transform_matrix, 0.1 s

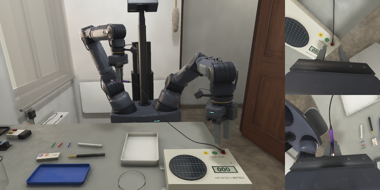R 323 -144 248, 0 0 -100, 89 -46 0, 9. L 684 209 110, 11 6 -99, -52 86 0, 40. Camera 1217 -98 454, -95 7 -31, 8 100 -3
right matrix: 0.463 0.886 -0.003 0.323 0.886 -0.463 -0.002 -0.144 -0.003 -0.001 -1.000 0.248; gripper: 0.009
left matrix: -0.850 -0.515 0.106 0.684 -0.512 0.857 0.062 0.209 -0.123 -0.001 -0.992 0.110; gripper: 0.040

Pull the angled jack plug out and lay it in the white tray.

right matrix: 0.463 0.886 -0.003 0.323 0.886 -0.463 -0.002 -0.144 -0.003 -0.002 -1.000 0.248; gripper: 0.000
left matrix: -0.846 -0.523 0.105 0.685 -0.519 0.852 0.064 0.210 -0.122 -0.001 -0.992 0.100; gripper: 0.031
